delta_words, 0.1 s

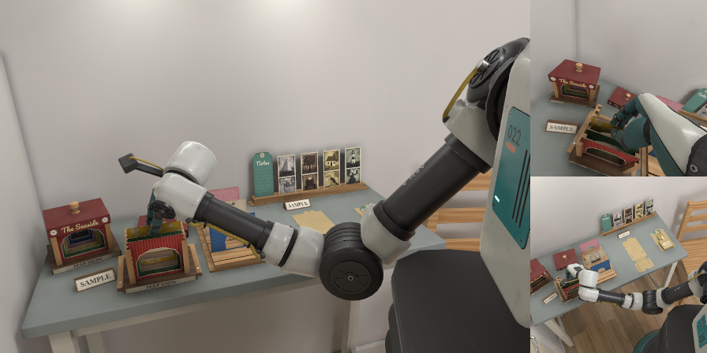R -240 409 739, -36 93 -1, -25 -9 96, 1, tips 14 39 124, 24 54 126, 6 54 125, -10 42 56, -22 41 51. Base. Camera 526, -1 38 93, 100 2 0

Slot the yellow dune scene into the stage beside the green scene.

R right 3 up 22 away 8 tipaway 0 open 5t500499500i500503500m500503500r500500500l501499501
